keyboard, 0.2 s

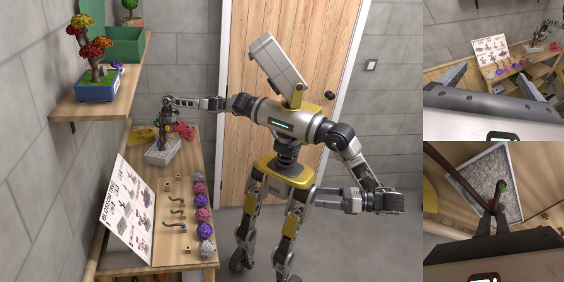R -253 904 1561, -11 97 -23, 89 -1 -46, 14. L 372 650 747, -93 19 32, 36 31 88, 110. Base. Camera 1034, 2 51 86, 100 -3 0

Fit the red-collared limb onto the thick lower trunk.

R> f5 x14
